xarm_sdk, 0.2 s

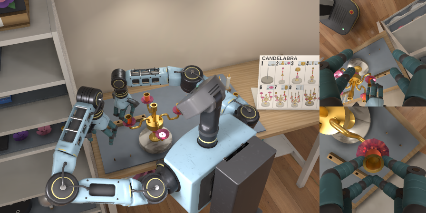R 540 14 217, -1 -2 -100, -27 96 -2, 22, tips 19 -18 130, 19 20 130, -19 5 126, -19 -5 126. L 383 221 359, 6 -9 -99, 81 58 0, 65, tips 18 40 131, 19 -41 131, -19 -40 131, -19 40 131. Base. Camera -411 583 1285, 57 -46 -68, -65 -76 -3
right.set_servo_cartesian([539.8, 13.7, 217.0, -178.9, -1.1, -164.2])
right.set_gripper_position(171)
right.move_thumb(18.6, -18.3, 129.7)
right.move_index(18.6, 20.4, 130.5)
right.move_middle(-18.6, 5.0, 126.1)
right.move_ring(-18.6, -4.9, 126.2)
left.set_servo_cartesian([382.9, 221.3, 359.2, -179.7, 6.1, 125.6])
left.set_gripper_position(493)
left.move_thumb(18.4, 40.5, 130.8)
left.move_index(18.6, -40.6, 131.1)
left.move_middle(-18.6, -40.5, 131.2)
left.move_ring(-18.6, 40.2, 131.1)
base.move(0.0, 0.0, 0.0)

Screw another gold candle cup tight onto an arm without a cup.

right.set_servo_cartesian([539.4, 3.3, 217.4, -178.5, -0.3, -197.2])
right.set_gripper_position(58)
right.move_thumb(18.2, 7.3, 117.8)
right.move_index(18.6, -18.6, 108.0)
right.move_middle(-18.6, -18.8, 110.1)
right.move_ring(-18.6, 18.7, 110.2)
left.set_servo_cartesian([382.8, 221.6, 359.1, -179.7, 6.2, 125.6])
left.set_gripper_position(498)
left.move_thumb(18.8, 40.9, 130.7)
left.move_index(18.6, -41.4, 131.1)
left.move_middle(-18.6, -40.2, 131.2)
left.move_ring(-18.6, 39.9, 131.1)
